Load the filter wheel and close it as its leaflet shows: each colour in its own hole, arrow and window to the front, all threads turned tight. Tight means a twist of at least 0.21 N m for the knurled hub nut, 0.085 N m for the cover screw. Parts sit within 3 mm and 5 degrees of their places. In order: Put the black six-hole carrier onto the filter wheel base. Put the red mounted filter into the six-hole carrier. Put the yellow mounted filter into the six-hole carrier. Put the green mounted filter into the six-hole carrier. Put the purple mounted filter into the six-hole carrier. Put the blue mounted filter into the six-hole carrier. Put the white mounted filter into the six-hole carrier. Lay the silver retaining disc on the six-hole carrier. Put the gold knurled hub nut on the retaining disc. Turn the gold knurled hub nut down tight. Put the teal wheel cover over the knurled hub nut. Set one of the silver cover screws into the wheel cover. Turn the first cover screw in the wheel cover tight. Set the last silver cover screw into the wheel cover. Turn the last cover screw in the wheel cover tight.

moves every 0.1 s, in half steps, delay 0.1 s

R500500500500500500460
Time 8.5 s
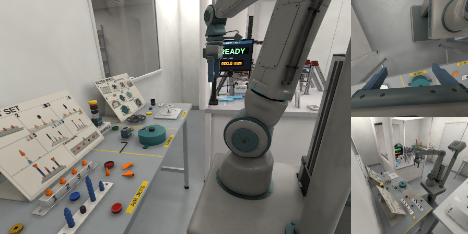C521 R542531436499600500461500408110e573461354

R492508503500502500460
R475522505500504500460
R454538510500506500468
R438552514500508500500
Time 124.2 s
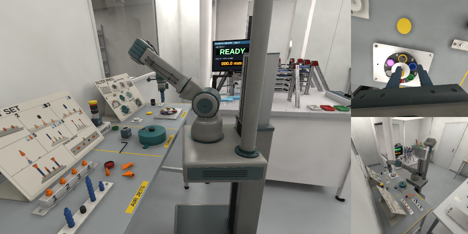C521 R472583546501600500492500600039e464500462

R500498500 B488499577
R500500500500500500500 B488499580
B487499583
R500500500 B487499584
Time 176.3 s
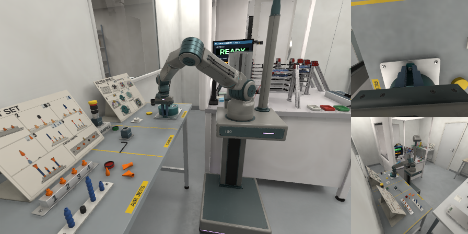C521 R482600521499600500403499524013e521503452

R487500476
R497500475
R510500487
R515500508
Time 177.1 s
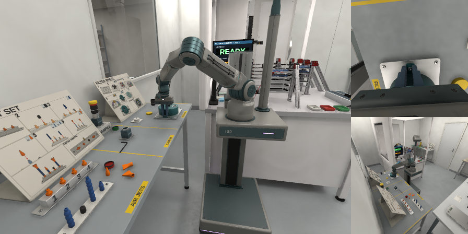C521 R482600521499600500403499524013e521502452

R487500474
R497500475
R510500489
R515500510
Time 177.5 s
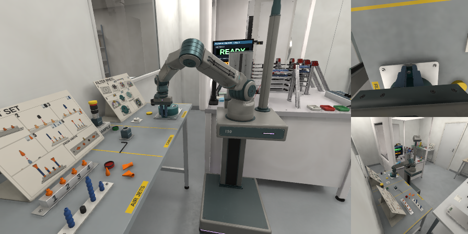C521 R481600518500600501403500524013e522503450

R513498524
R503498525
R488500511
R485500490
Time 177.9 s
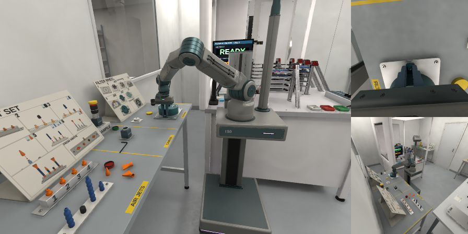C521 R482600521499600500403499524013e521503452

R487500474
R497500475
R510500487
R515500510
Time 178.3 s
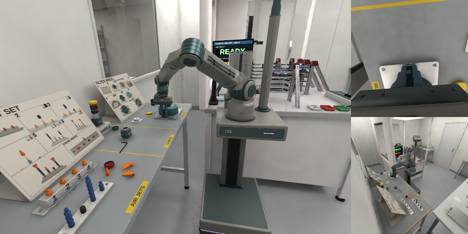C521 R481600518500600501403500524013e522503450

R511498526
R503500525
R490500513
R487500494e492514497
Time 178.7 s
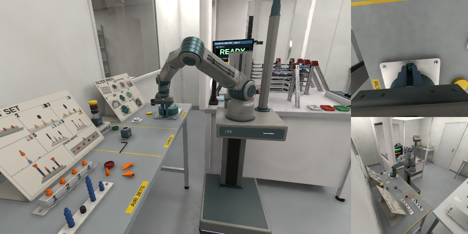C521 R482600521499600500403499524013e521503453

R488500482
R494500483
R501498490
R503498494
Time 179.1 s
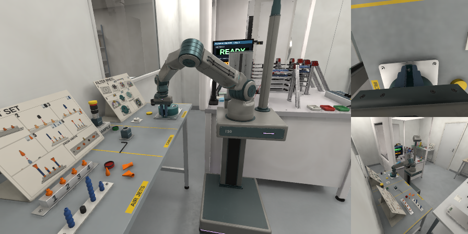C521 R481600519500600501403500524013e521504451

R502498498
hold
hold
R500500500500500500487
hold
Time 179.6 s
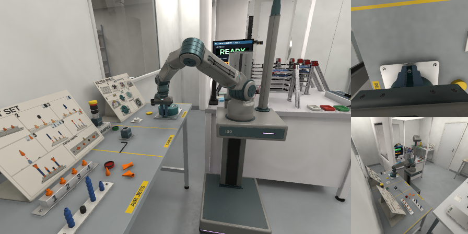C521 R481600519499600501403499524013e522503450

R500500500
hold
R500500500500506500500
R500500500500518500500
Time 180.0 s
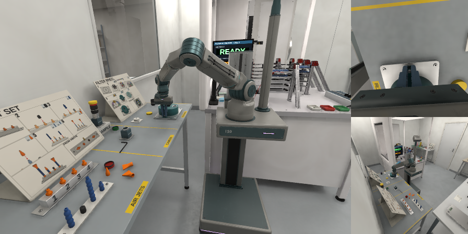C521 R481600519499600500403499526008e522503450

R498500500500528500500
R498500502500530500500
R498500502500530500500
R498500502500532500500
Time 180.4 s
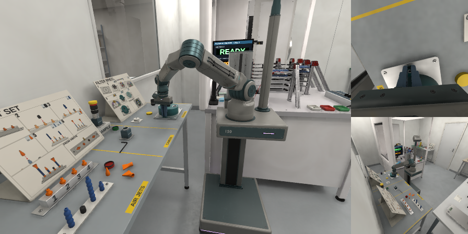C521 R481600519500600500411500545008e521505449

R498500502500532500500
R498500502500530500500e495514491
R498500502500526500500
R498500500500522500500
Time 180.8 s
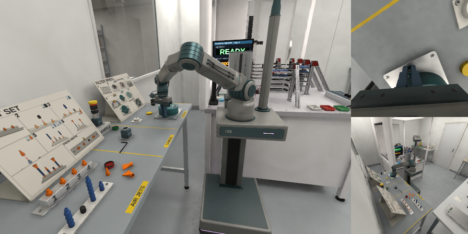C521 R481600519500600500423500563008e520508448

R500500502502518502500
R500500502502518502500
R500500502500514500500
R500500500
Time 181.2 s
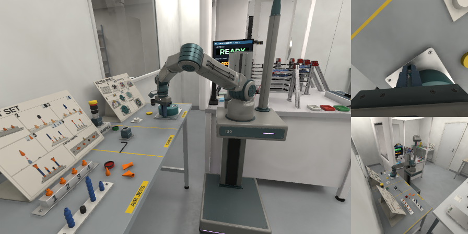C521 R481599519499600501430499572008e520508447

hold
hold
R500500500500500500510
R500500500500500500504
hold
